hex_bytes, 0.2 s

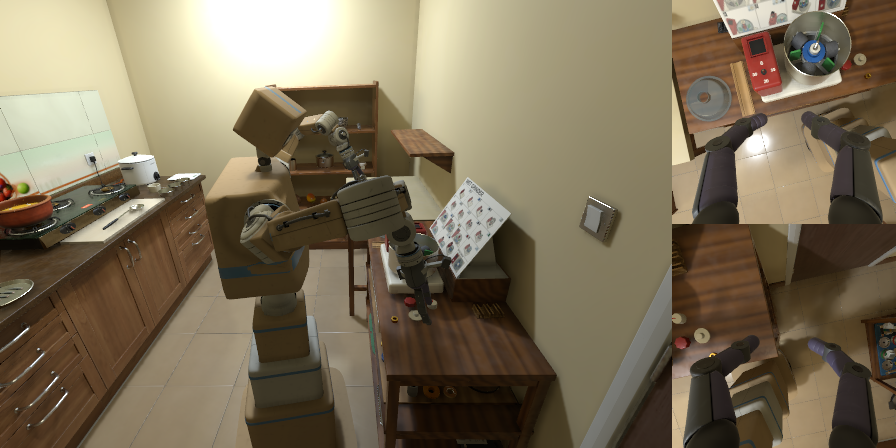R 212 540 619, 33 94 -9, -28 0 -96, 57, tips 0 -37 146, 0 37 146. L 108 440 1291, 45 89 -11, -24 0 -97, 40, tips 0 29 146, 0 -27 147. Base. Camera 822, -2 43 90, 100 4 0

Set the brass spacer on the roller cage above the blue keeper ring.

8017FC8008008008008B58008008008008008008007FC802800800800AEE8008008008008008008B486D68A
